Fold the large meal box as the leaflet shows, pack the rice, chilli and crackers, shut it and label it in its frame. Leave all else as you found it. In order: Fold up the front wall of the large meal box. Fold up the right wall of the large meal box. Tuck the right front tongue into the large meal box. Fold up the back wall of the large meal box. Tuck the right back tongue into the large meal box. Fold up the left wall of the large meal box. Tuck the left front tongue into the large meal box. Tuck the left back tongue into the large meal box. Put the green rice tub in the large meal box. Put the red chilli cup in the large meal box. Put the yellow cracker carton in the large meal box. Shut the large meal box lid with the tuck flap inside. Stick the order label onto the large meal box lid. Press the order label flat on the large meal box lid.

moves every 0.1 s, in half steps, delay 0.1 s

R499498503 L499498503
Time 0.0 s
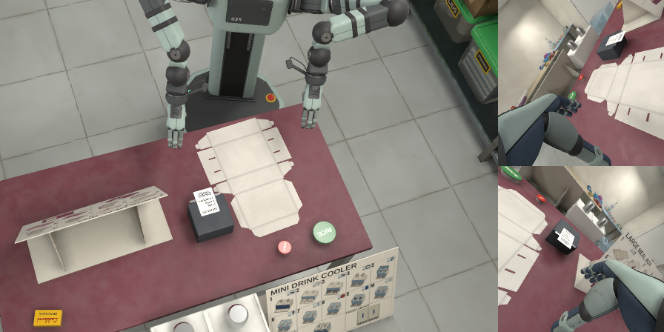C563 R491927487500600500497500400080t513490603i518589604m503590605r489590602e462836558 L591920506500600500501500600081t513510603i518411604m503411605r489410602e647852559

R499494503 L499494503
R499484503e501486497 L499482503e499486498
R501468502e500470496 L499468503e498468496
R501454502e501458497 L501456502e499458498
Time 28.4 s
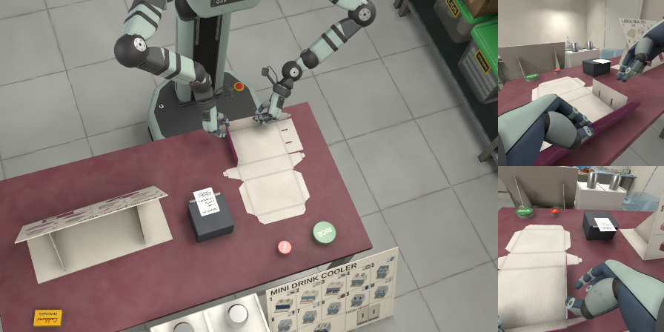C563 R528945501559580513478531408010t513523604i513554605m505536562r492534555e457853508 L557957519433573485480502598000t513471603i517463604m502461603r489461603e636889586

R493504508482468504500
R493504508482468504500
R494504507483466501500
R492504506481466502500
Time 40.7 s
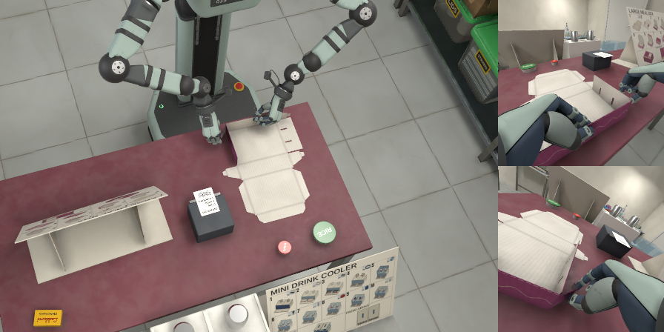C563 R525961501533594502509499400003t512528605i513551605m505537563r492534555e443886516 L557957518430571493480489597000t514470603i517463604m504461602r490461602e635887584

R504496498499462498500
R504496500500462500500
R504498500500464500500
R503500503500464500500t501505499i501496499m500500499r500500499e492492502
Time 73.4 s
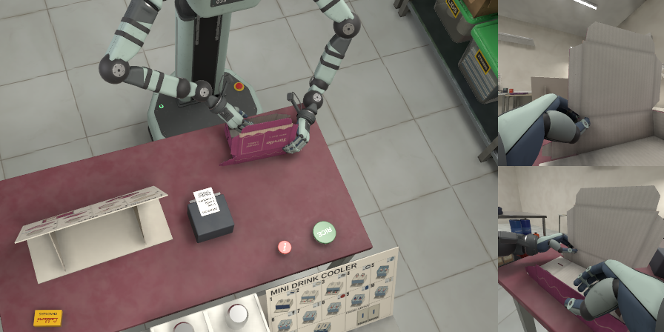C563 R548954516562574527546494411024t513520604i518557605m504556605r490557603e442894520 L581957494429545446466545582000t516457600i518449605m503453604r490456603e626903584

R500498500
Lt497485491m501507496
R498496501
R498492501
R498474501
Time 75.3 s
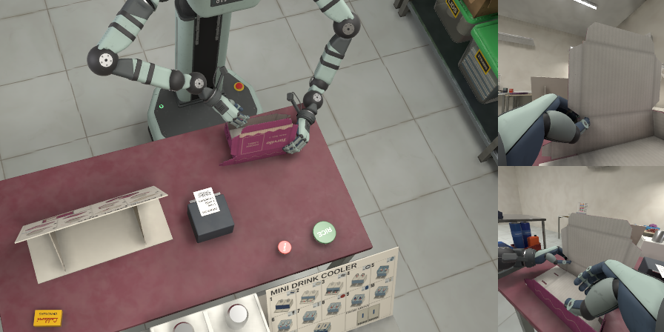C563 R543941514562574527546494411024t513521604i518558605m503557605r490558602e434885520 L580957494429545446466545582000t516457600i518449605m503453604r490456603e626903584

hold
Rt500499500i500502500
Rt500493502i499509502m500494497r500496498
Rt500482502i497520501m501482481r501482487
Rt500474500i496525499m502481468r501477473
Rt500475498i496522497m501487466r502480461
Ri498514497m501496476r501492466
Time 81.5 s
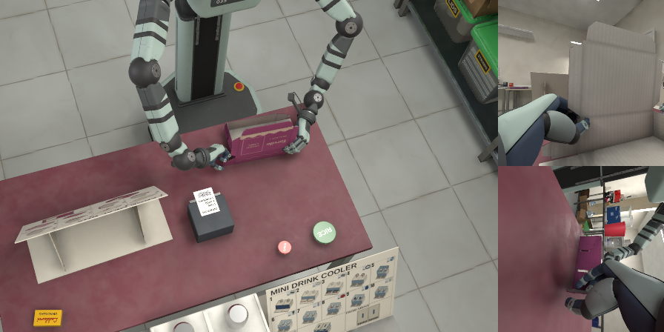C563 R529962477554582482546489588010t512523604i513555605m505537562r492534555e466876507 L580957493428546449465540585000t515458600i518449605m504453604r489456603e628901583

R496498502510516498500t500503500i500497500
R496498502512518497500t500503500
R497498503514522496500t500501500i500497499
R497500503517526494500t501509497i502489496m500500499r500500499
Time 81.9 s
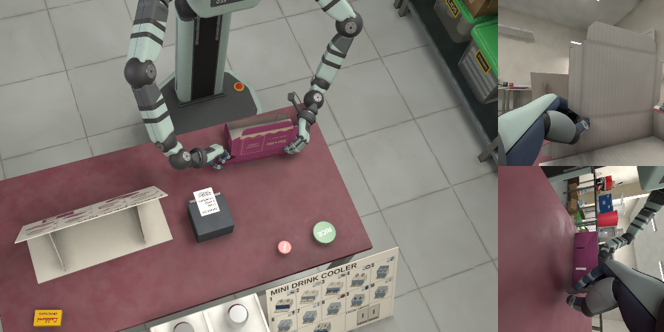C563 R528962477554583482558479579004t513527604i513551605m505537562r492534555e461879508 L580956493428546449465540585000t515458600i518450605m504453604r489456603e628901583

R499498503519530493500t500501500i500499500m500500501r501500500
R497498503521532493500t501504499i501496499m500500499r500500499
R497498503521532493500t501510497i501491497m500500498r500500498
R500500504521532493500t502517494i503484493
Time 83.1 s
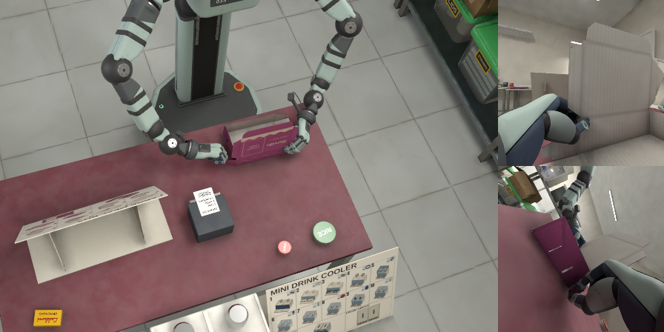C563 R528962480554582482584447513000t512531603i514543604m505537555r492534550e445887515 L580956493428547448465540585000t515458600i518449605m504453604r489456603e628901583

R510500507505510497500i499503501r500501501
R503500503497496499500t500497501i499505501m500500502r500500502
R496502502490482502500t500494500i499509501m500500502r500499504
R494502501485476507500t500492500i499511500r500499504
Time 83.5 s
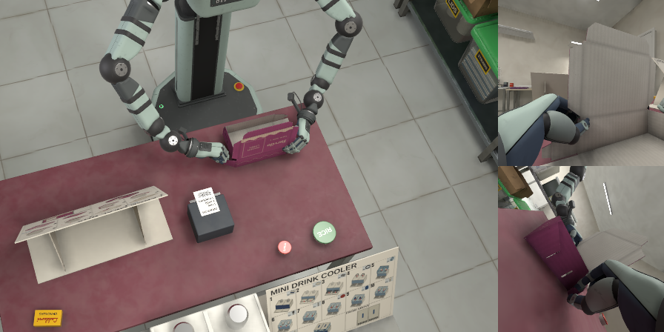C563 R529961480554582482584446509001t512528604i513547605m505537557r492535551e443888517 L580956493428547448465540585000t515458600i518449605m504453604r490456603e628901583

R491500500483476506500t500493500i499510500m500500502r500499504
R489500501483476506500t501496500m500500502
R489494501486480504500t501500500i500501500r500500501
R485474500496494502500t500499500i500501500m500500502
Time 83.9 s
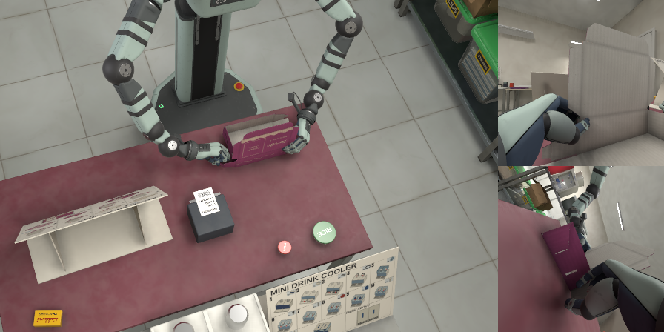C563 R527962480554582482583452530014t512521604i512558605m505537559r492533555e446886515 L580956493428547448465540585000t515458600i518449605m504453604r490456603e628901583

R478456501507508501500t500503500i500499500m500500503
R482460499514518502500t500505500i500496500
R494476496520522504500 Lt495485491
R503488492521524508500t500504500i500496500
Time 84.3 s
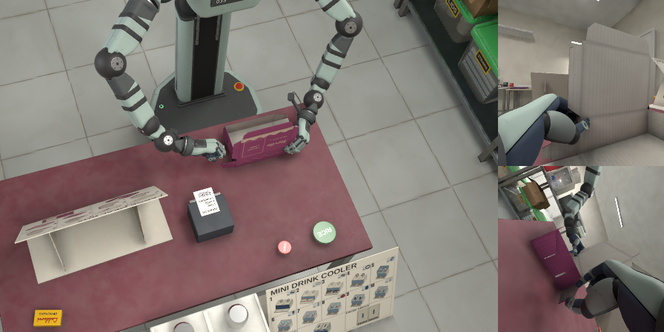C563 R524955480552584483585452521010t513524604i513556605m505537562r492534555e441880515 L580956493428547448465540585000t515458600i518449605m504453604r490456603e628901583

R507494490523526511500t500504500i500496500
R507496492525526511500t500499500i500499500
R507496492524526509500t501509497i502491497m500500499r500500499e498500501
R507498490524524509500t500501500i500499500m499500500r500500501
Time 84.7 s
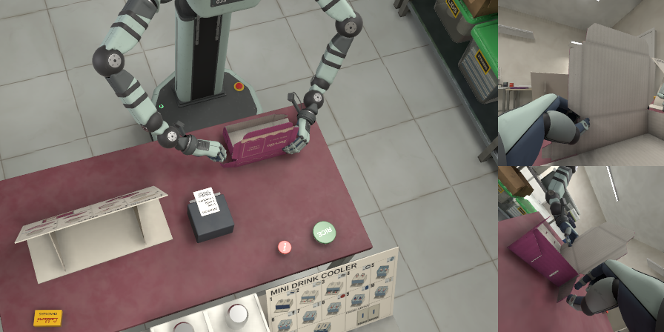C563 R525954478543590490590457496005t513527604i513553605m505537562r492534555e439877515 L580957493428547448465540585000t515458600i518449605m504453604r490456603e628901583

R505498491525524511500t500504499i500496499r499500500
R507496490523524511500t501513495i502488495m500500498r500500498
R507496492522526510500t503525488i505476488
R508496490522526510500m501500497
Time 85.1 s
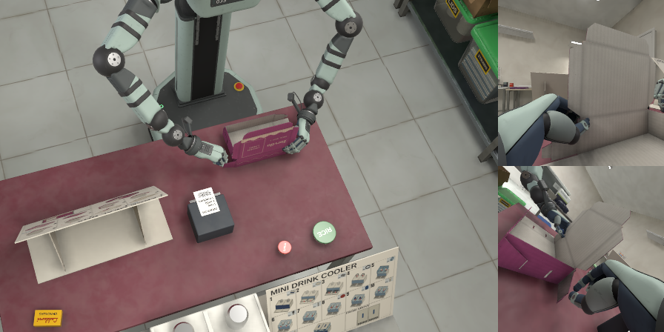C563 R526953476535594499590466472000t513535602i514544602m505537561r491534554e440876515 L580957493428547448465540585000t515458600i518449605m504453604r490456603e628901583

R507498490525526511500t499492503i498508503m500500502r500500502
R507498490525524511500t500495502i499506503m500500501r500500501
R507496490522524510500t500491502i499508503m500500502r500500502
R505498491522526510500t500494501m500500501
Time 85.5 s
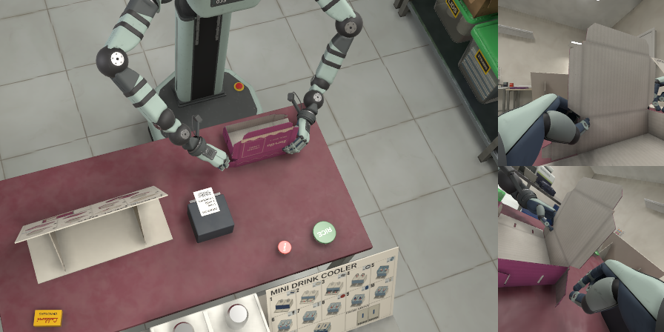C563 R527953474529595510584480450000t513532603i513548605m505537561r492534555e443874513 L580957493428547448465540585000t515458600i518449605m504453604r490456603e628901583

R505498491522526510500t500496501
R506496489523524511500
R507498490522522510500
R504498494513514505500
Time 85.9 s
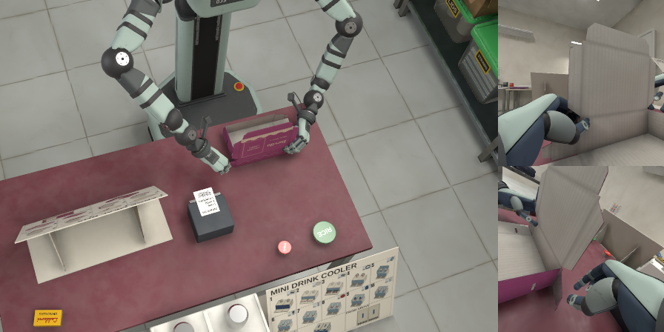C563 R528953472524595521574496433004t512527604i513551605m505537562r492534555e447872511 L580957493428547448465540585000t515458600i518449605m504453604r490456603e628901583

R500498500505506502500
Rt500501500
hold
R500504500
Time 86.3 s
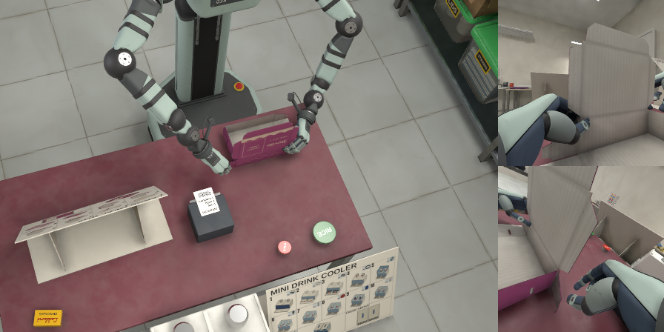C563 R528953472524594524571500429004t512528604i513551605m505537562r492534555e448871510 L580956493428547448465540585000t515458600i518449605m504453604r490456603e628901583

R498522501498494501500
R495540504498488501500
R493538510500488500500
R494528516
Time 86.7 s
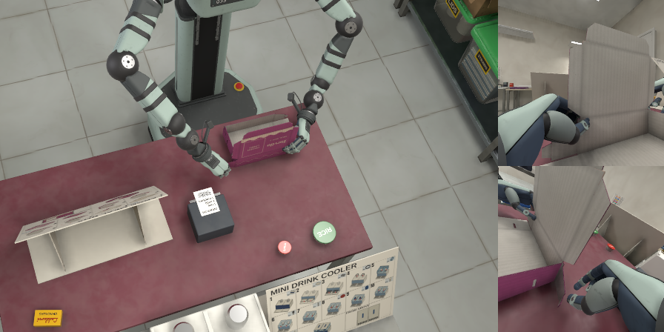C563 R528958472522594525574500433003t512528604i513551605m505537562r492534555e450873510 L580957493428547448465540585000t515458600i518449605m504453604r490456603e628901583

R495514527500500500500e491514504
R496506535500508500500e478512510 Lt496485491
R501500535500522500500
R506500532500532500500
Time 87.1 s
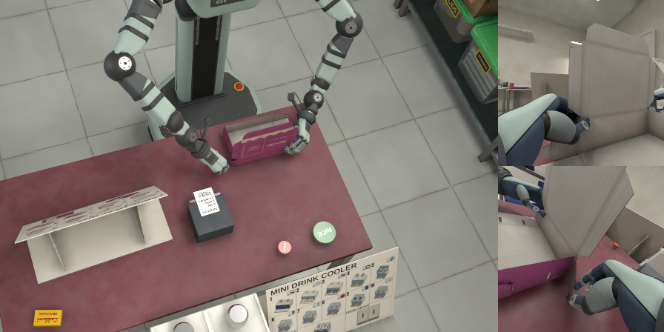C563 R527961478523594525572500431003t512528604i513551605m505537562r492534555e448876511 L580957493428547448465540585000t515458600i518449605m504453604r490456603e628901583

R509500529500536500500
R508498523500536500500
R505498515500536500500
R502498510500536500500
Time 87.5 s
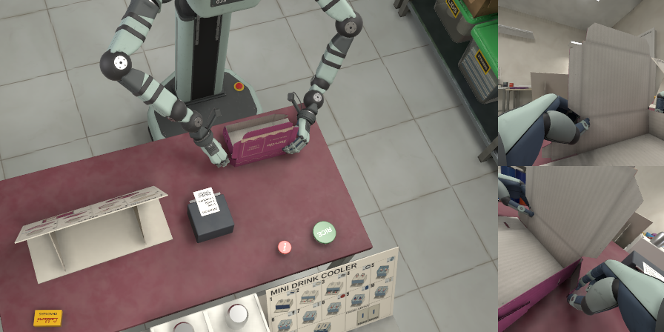C563 R529961483529594516549500413003t512528604i513551605m505537562r492534555e445878513 L580957493428547448465540585000t515458600i518449605m504453604r490456603e628901583

R503498507500536500500
R504500505500536500500
R504500505500536500500
R504500505500536500500
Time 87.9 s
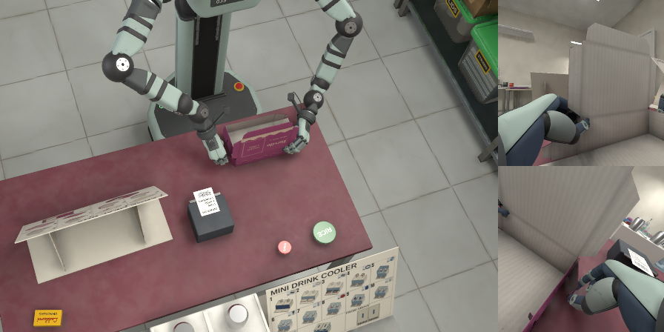C563 R530961483532594509526500404003t512528604i513551605m505537562r492534555e446879512 L580957493428547448465540585000t515458600i518449605m504453604r490456603e628901583

R505500502500536500500e527520496
R506500499500536500500t501499500i500499500
R505502497501536502500i500496500
R505500497501534502500
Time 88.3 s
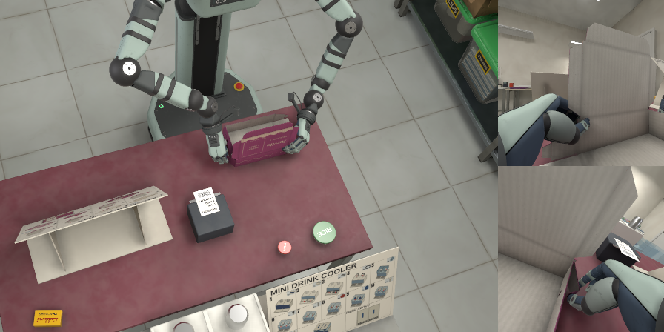C563 R531961483534594500499500400003t512528604i513551605m505537562r492534555e451883511 L580957493428547448465540585000t515458600i518449605m504453604r490456603e628901583

R504498500500532500500i500496500
R501500502500528500500i500495500
R499500503498526501500i501495500
R497500503498526501500t500502500i500498499
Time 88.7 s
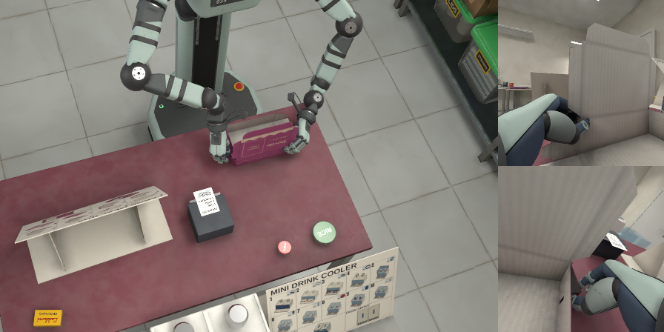C563 R531961483533594492477500403002t513527604i513547606m505537562r492534555e459888511 L580957493428547448465540585000t515458600i518449605m504453604r490456603e628901583

R497500503500526500500t500508498i501494497m500500499r500500499
R499500503500526500500t501512496i502490495m500500497r500500497e536538512
R499500503501516502500t501514495i502490495
Rt501509497i502493497r500500499
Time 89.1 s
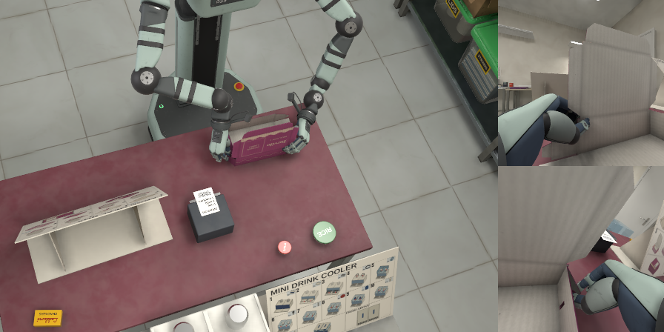C563 R531961483531594486460499409000t513531604i514542605m505537561r492534554e466895513 L580957493428547449465540585000t515458600i518449605m504453604r490456603e628901583

R498498501500498500500t500501500i500497500m500500501r500500501
R496498502500496500500t500497501i500500501m500500502r500500502
R492498502500492500500t500497501
R488500503500490500500t500497500i499500500
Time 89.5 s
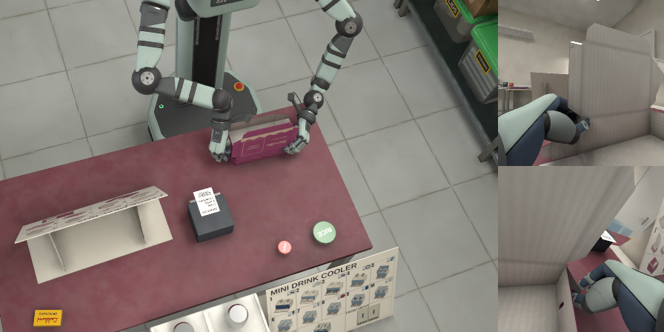C563 R530961483531594487462499408000t513529604i514544606m505537561r492534554e465895513 L580957493428546449465540585000t515458600i518450605m504453604r490456603e627901583

R485500505500488500500t500498500i500501500
R482500504500484500500t500496500i499503501
R482498495500480500500i500504500 Lt497485491
R483498488500478500500
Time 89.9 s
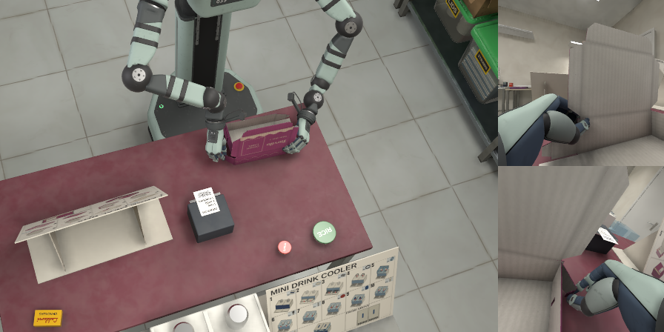C563 R527961483531594490473499404002t513526604i514544606m505537561r492534555e457890512 L580957493428546449465540585000t515458600i518450605m504453604r490456603e627901583

R484498479499474498500t499500500 L499506503502500499500
R485498472499472498500t500501500i499505500e460470503
R488496468500472500500i499507500m500500501r500500501e467478504
R492498468500474500500t500502500
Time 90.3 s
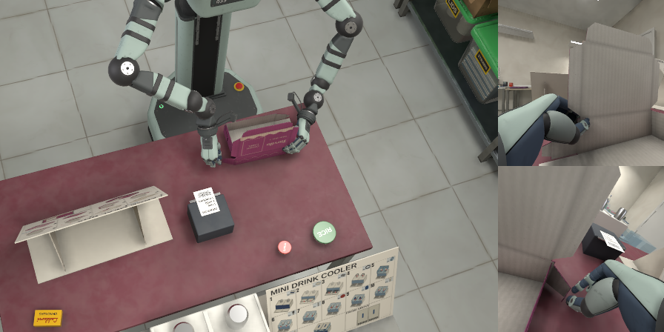C563 R524961478533594496489500401002t513525604i514544606m505537562r492534555e450884512 L580957493428547449465540585000t515458600i518450605m504453604r489456603e628901583

R502496471499478498500t500502500
R513498476499482498500t500502500
R520498477500486500500
R521498479500488500500
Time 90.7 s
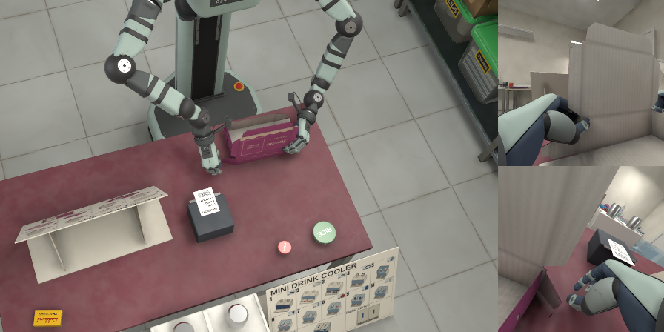C563 R525961472533594501505500400003t513527604i513550606m505537562r492534556e448881512 L580957493428547449465540585000t515458600i518450605m504453604r489456603e628901583

R514500487500492500500
hold
hold
hold
R501500511501512497500
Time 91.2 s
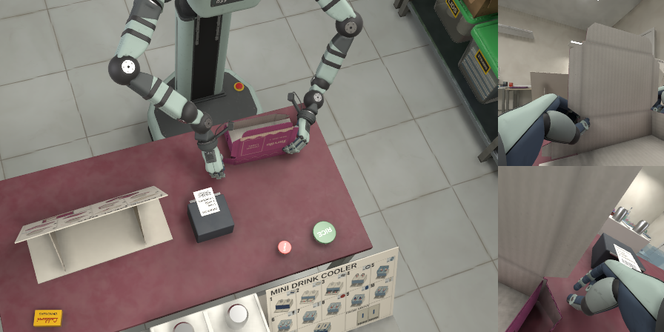C563 R528961470533594503510500400003t513528604i513551606m505537562r492534556e451880511 L580957493428547449465540585000t515458600i518450605m504453604r489456603e628901583

R502500519500526496500
R506500522499530494500
R504500522499528494500
R504500527499512489500
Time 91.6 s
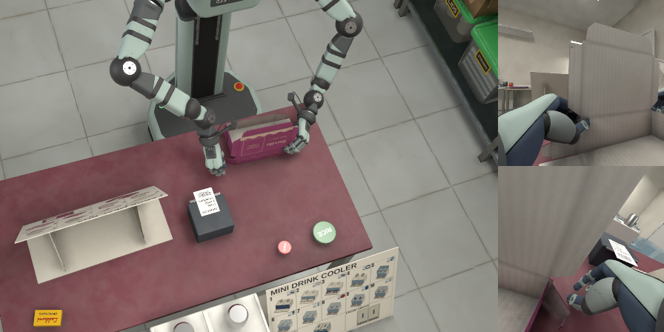C563 R529961473536593498495500400003t513528604i513551606m505537562r492534556e452882511 L580957493428547449465540585000t515458600i518450605m504453604r489456603e628901583

R503502530500496485500
R501502530499486478500
R502500528499480474500
R506500522499482474500e468512517
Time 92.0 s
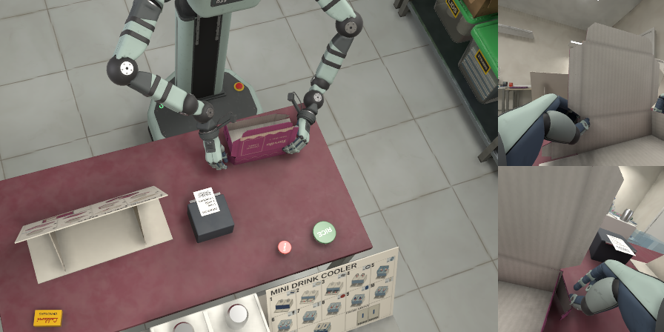C563 R530962479548588498496500400003t513528604i513551606m505537562r492534556e446884514 L580957493428547449465540585000t515458600i518450605m504453604r489456603e628901583

R508500518499484478500
R512500517500488485500
R512498512499494489500t500500501
R508500507
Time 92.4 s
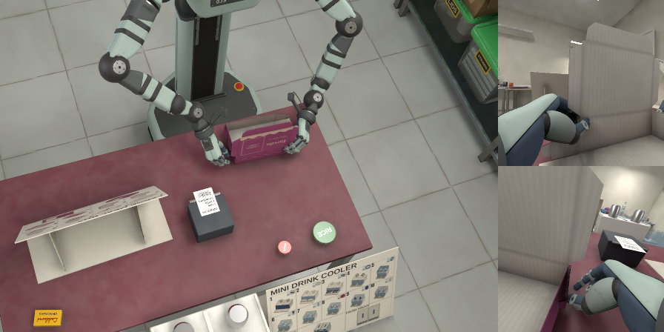C563 R533961483560580504506500400003t513528604i513551606m505537562r492534556e443886516 L580957493428547449465540585000t515458600i518450605m504453604r489456603e628901583

R501500502
R489500494501500502500
R477500484501504506500
R473498475500510513500
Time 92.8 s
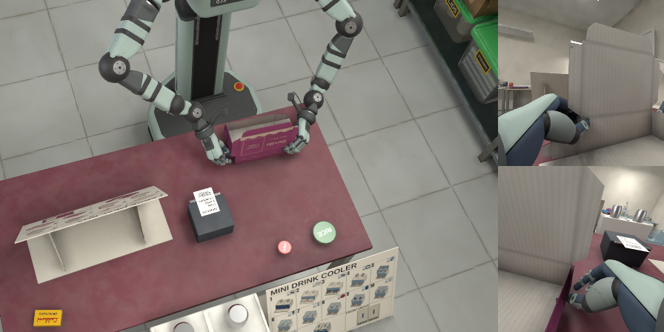C563 R532961483561579504507500400002t512528605i513551606m505537562r492534556e442886516 L580957493428547449465540585000t515458600i518450605m504453604r489456603e628901583

R477498473499512516500
R487498482499508512500
hold
hold
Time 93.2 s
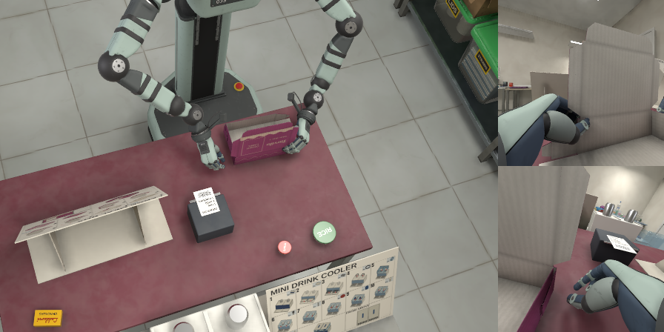C563 R527961478553585500500500400003t513528605i513551606m505537562r492534556e443883515 L580957493428547449465540585000t515458600i518450605m504453604r489456603e628901583

hold
R489470529502490499500t500498500i500502500 Lt499492496i499510497m500504498
R477440555501478497500t500494500i499506500 L500508504t501500500i500501500m500501500
R470428564500474496500t500491500i499509500e431462532 Lt500501500i500499500m500499500r500499500
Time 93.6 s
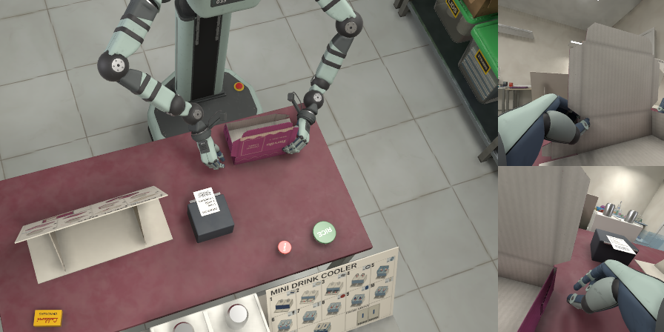C563 R527959480553585502503500400003t513528605i513551606m505537562r492534556e441882516 L580957493428547449465540585000t515458600i518449605m504453604r490456603e628901583

R473428565500474496500t500491500i499509500e433466537 L496506506
R475428564501474497500 L496506506t498502500i500500499m500499499r500498500
R477434559503474497500 L500502504t498502500i500500499r500498500
R485460540501484497500 L502502504t498506501i500496500m500495500r500494500
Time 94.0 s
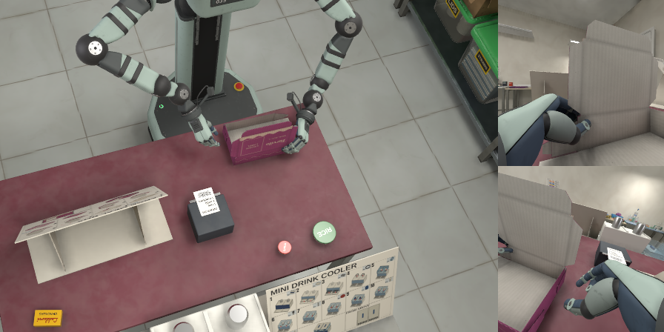C563 R521944494554583512522500402017t512519605i512560606m505537562r492534556e426873523 L580958494428547449465539585000t516459600i518447606m504451605r489455603e627901584

L505498506t497516503i500492500m500492501r500493499
L518486516t497518504i500492500r500489500
R500500500 L537474527t498513503i500497500m499495501
L544470533t499507502i500501500r500494500
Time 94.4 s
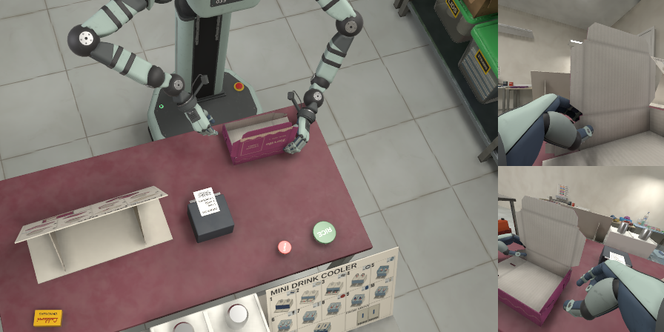C563 R519939499554583516528500404018t512518605i512561606m505537562r492534556e422871527 L581957496428547449465539585016t513472603i518441605m504445605r489448602e629900585

L545470535i500503500
L544468533
L540472530
L524482520
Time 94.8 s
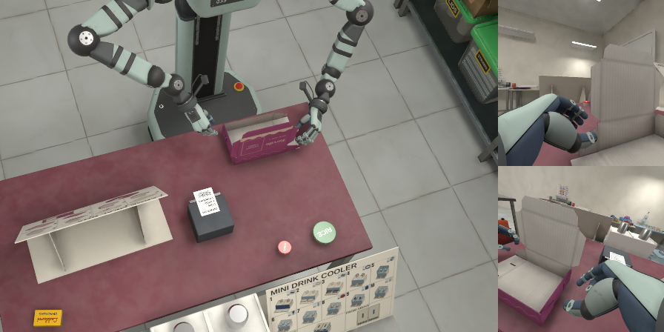C563 R519939499554583516528500404018t512518605i512561606m505537562r492534556e422871527 L591951503428547449465539585024t512479605i518442605m503443605r489442602e636893592

hold
hold
hold
hold
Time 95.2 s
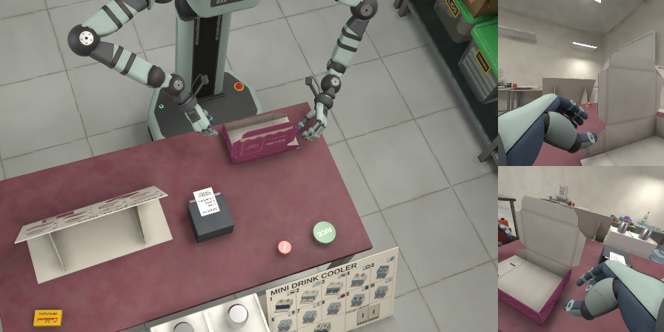C563 R519939499554583516528500404018t512518605i512561606m505537562r492534556e422871527 L594949505428547449465539585024t512479605i518442605m503443605r489442602e638891595

L500498500
hold
L499500498
hold
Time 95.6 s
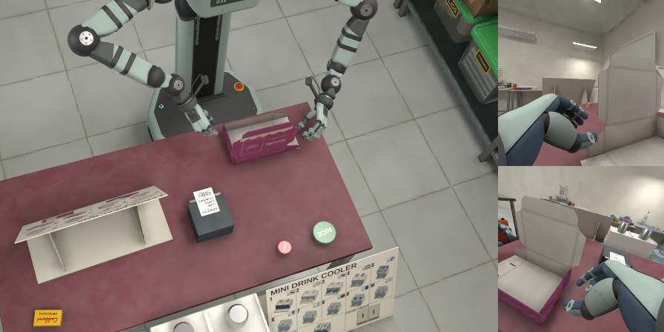C563 R519939499554583516528500404018t512518605i512561606m505537562r492534556e422871527 L594949505428547449465539585024t512479605i518442605m503443605r489442602e638891594

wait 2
Rt500499500i500501500
Rt500493501i501508501m499500509r500499504
Rt500483501i502516501m498512529r499501521
Rt500476499i504523499m497531540r498523542
